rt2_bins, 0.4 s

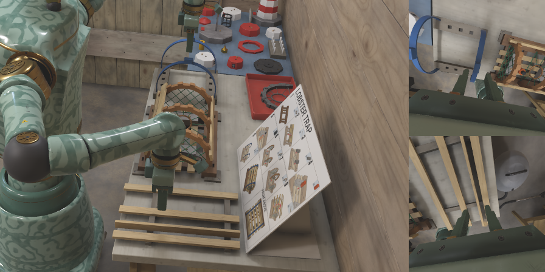R 457 -378 126, 0 0 -100, 0 -100 0, 36. L 478 271 216, 0 0 -100, 0 -100 0, 36. Base. Camera 506 -1212 956, 3 80 -60, 100 3 9

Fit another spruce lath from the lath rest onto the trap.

0 128 129 85 127 128 128 225 128 128 128 128 128 128 171 128 128 128
